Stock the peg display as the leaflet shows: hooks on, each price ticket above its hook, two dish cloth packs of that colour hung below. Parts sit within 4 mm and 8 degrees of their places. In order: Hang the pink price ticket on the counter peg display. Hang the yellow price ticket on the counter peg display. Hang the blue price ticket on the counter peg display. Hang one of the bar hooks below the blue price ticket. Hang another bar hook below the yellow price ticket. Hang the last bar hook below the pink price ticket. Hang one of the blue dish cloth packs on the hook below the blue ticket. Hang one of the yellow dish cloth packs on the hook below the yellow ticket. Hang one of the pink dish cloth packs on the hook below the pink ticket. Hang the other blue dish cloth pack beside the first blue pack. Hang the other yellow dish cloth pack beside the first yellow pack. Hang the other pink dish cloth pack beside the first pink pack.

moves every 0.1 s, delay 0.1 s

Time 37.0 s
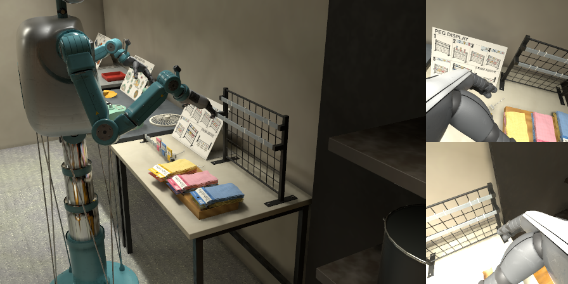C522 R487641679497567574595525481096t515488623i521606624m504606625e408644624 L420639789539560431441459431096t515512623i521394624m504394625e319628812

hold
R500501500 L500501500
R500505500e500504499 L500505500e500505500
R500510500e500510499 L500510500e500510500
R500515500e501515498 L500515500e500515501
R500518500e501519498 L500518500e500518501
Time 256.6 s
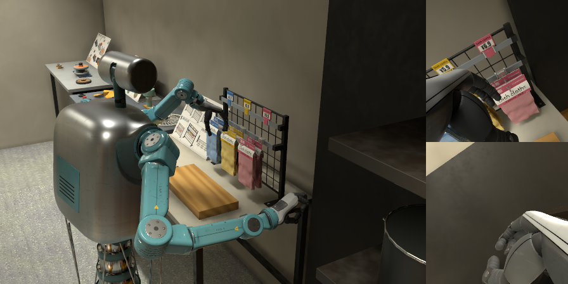C522 R572689563571557541550418528006t518532607i518562608m506543574e461675508 L505669695519596482416506446060t515491625i521416626m504416626e428669723

hold
hold
hold
hold
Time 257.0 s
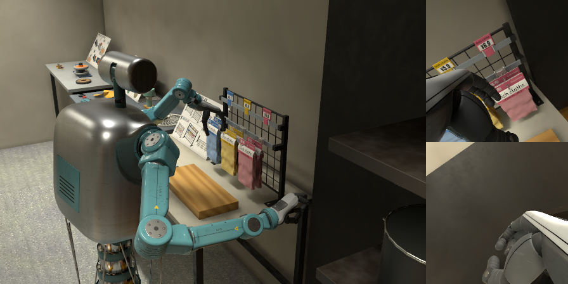C522 R572689563571557540550418528006t518532607i518562608m506543574e461675508 L504669695518596481416506446060t515491625i521416626m504416626e427670724

hold
hold
hold
hold
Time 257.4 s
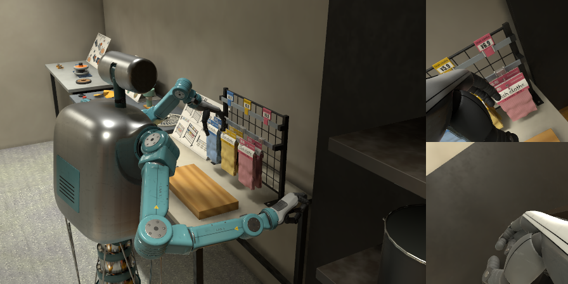C522 R572689563571557540550418528006t518532607i518562608m506543574e461675508 L504669695518597481416505446060t515491625i521416626m504416626e428670724

hold
hold
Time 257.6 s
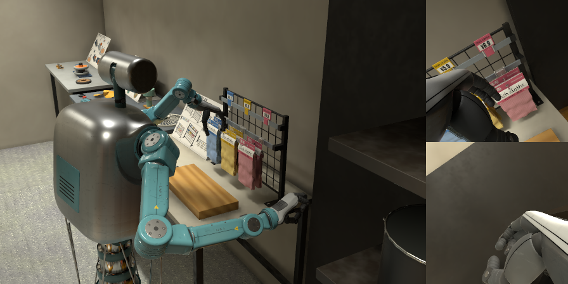C522 R572689563571557540550418528006t518532607i518562608m506543574e461675508 L504669695518597481416505446060t515491625i521416626m504416626e428670724

hold
hold
hold
hold
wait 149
done
